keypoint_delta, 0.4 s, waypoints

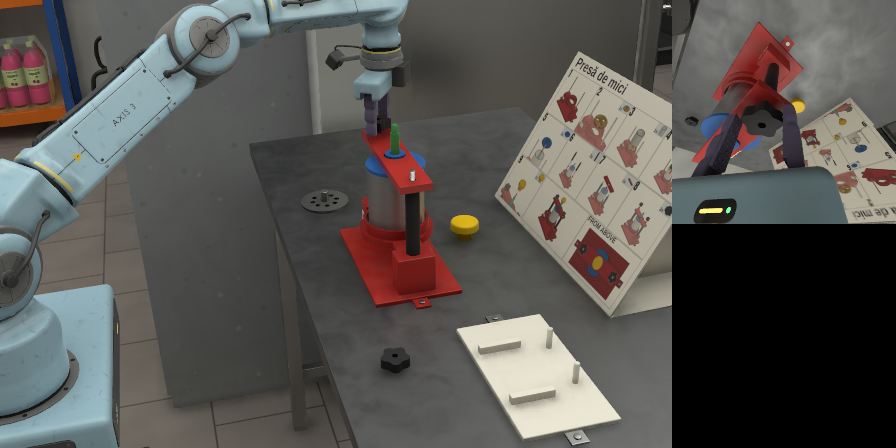R 50 529 1356, -1 100 0, 37 0 93, 50. Base. Camera 736, -3 47 88, 100 5 0

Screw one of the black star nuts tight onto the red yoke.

R481501499561500505439499496
